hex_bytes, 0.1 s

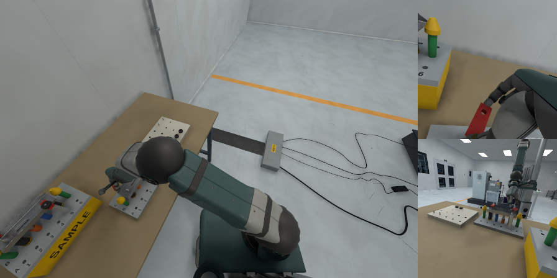R -466 734 263, -28 93 -24, -68 -2 73, 34, tips 16 11 124, 15 75 125, 7 45 63. Base. Head 0 54. Camera 898, 0 81 59, 100 0 0

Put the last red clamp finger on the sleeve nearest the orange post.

7F8804810800800800CF7800800800800800800800800800800800800800800
